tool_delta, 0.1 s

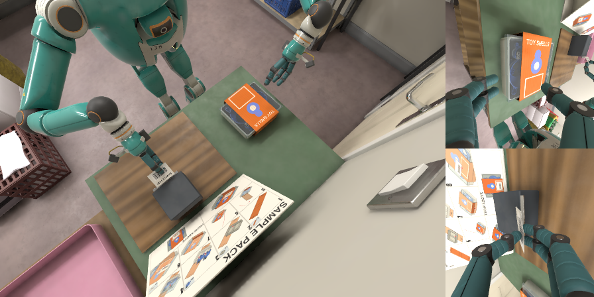R -223 638 140, 45 73 -52, -47 69 56, 0, tips 0 -6 144, 12 11 146, -12 11 147. L 164 655 477, -48 77 -43, -58 -64 -50, 70, tips 0 44 145, 12 -43 146, -12 -43 147. Base. Camera 759, -3 95 31, 100 4 0

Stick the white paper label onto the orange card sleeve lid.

R499500499498500500501t500500500i500500500m500497500 L500500500500500500501t500500501i500500500m500500500 B500500500
